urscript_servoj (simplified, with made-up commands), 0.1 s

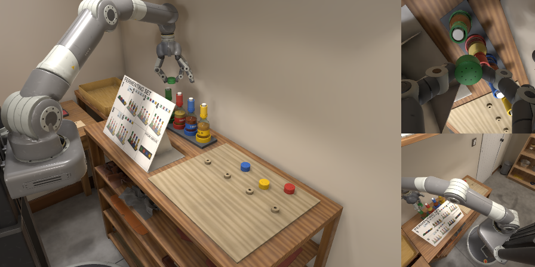R joints -43 52 -8 53 -21 89 30, 624 453 262, 3 -2 -100, 95 -32 4, 29, tips 0 -27 175, 30 95 177, 0 25 177, -30 95 176. Torso joints 810. Base. Camera 140 -897 796, 37 78 -50, 91 -42 1
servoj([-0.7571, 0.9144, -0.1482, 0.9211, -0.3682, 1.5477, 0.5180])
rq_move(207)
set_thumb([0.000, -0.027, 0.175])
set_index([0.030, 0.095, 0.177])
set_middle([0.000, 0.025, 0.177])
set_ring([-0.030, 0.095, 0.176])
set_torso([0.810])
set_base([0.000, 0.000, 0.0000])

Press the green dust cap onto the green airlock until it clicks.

servoj([-0.7842, 0.9952, -0.1454, 0.8049, -0.3772, 1.5885, 0.5383])
rq_move(231)
set_thumb([0.000, 0.001, 0.163])
set_middle([0.000, -0.017, 0.156])
set_ring([-0.030, 0.094, 0.176])
set_base([0.000, 0.000, -0.0003])
